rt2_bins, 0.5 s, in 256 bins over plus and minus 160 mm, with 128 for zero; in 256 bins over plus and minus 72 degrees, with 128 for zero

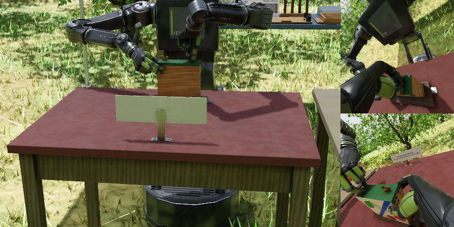R 415 -68 137, 0 87 -49, 100 0 1, 49, tips 16 14 124, 24 78 125, 6 79 125, -10 43 56, -22 42 51. L 417 60 188, -2 -3 -100, 90 43 -3, 13, tips 15 -32 125, 24 -61 126, 6 -61 125, -10 -40 66, -21 -39 60. Base. Camera 2342 302 616, -93 -16 -32, -16 99 -2

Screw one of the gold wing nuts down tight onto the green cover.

0 128 128 128 128 128 128 164 128 128 128 128 128 128 128 128 128 128 128 128 128 128 128 128 128 131 129 129 150 251 128 128 128 128 128 128 128 128 128 128 128 128 128 128 128 128 128 128
